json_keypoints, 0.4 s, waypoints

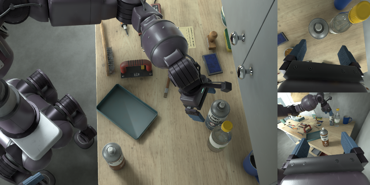R 567 -79 263, 19 98 -7, 98 -19 5, 94. L 719 424 184, 44 14 -89, 29 -96 0, 94. Camera 858 25 1175, -30 27 -91, 75 66 -5
{"right": {"points": [543.9, -196.1, 271.4, 510.8, -67.9, 260.4, 622.6, -89.2, 265.6]}, "left": {"points": [665.3, 407.9, 290.0, 735.3, 369.7, 183.8, 701.7, 478.7, 183.7]}}

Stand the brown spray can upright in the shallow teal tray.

{"left": {"points": [624.5, 338.1, 303.9, 683.9, 290.6, 195.0, 666.0, 403.2, 195.8]}}
